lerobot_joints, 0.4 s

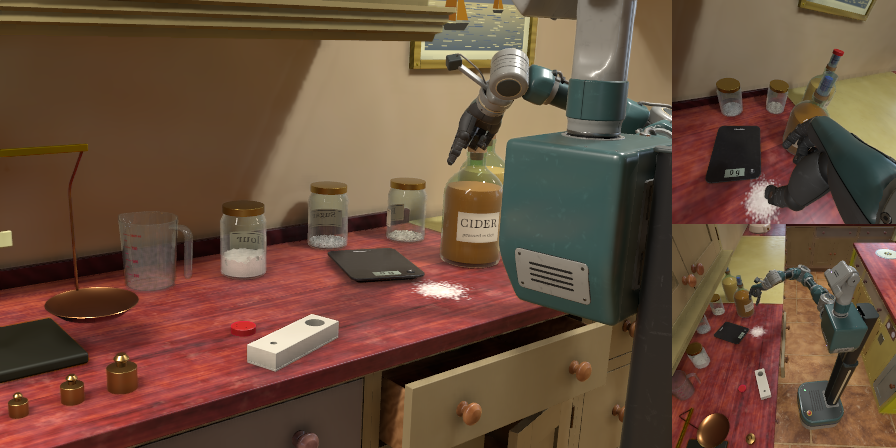R joints 98 77 -73 125 63 -95 105, 499 -308 1210, 35 23 -91, 57 -82 1, 38, tips 15 10 124, 15 83 125, 6 44 74, -10 40 66, -21 39 59. Torso joints 752. Base. Camera -440 976 1452, 68 -69 -24, -71 -71 3
{"j1.pos": 98.4, "j2.pos": 76.7, "j3.pos": -73.5, "j4.pos": 124.8, "j5.pos": 63.1, "j6.pos": -95.4, "j7.pos": 104.9, "grip.pos": 39, "thumb_x.pos": 15.0, "thumb_y.pos": 10.5, "thumb_z.pos": 124.4, "index_x.pos": 15.4, "index_y.pos": 82.6, "index_z.pos": 125.3, "middle_x.pos": 5.8, "middle_y.pos": 43.6, "middle_z.pos": 73.9, "ring_x.pos": -9.8, "ring_y.pos": 39.9, "ring_z.pos": 66.0, "little_x.pos": -21.5, "little_y.pos": 39.1, "little_z.pos": 59.2, "t1.pos": 751.6, "forward.pos": 0.0, "left.pos": 0.0, "turn_left.pos": 0.0}

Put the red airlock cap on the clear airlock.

{"j1.pos": 93.0, "j2.pos": 64.5, "j3.pos": -75.4, "j4.pos": 127.7, "j5.pos": 57.1, "j6.pos": -96.3, "j7.pos": 115.5, "grip.pos": 39, "thumb_x.pos": 15.2, "thumb_y.pos": 10.4, "thumb_z.pos": 124.4, "index_x.pos": 15.4, "index_y.pos": 82.8, "index_z.pos": 125.3, "middle_x.pos": 5.7, "middle_y.pos": 43.5, "middle_z.pos": 73.2, "ring_x.pos": -9.9, "ring_y.pos": 39.8, "ring_z.pos": 66.0, "little_x.pos": -21.2, "little_y.pos": 39.2, "little_z.pos": 58.9, "t1.pos": 751.4, "forward.pos": 0.0, "left.pos": 0.0, "turn_left.pos": 0.0}
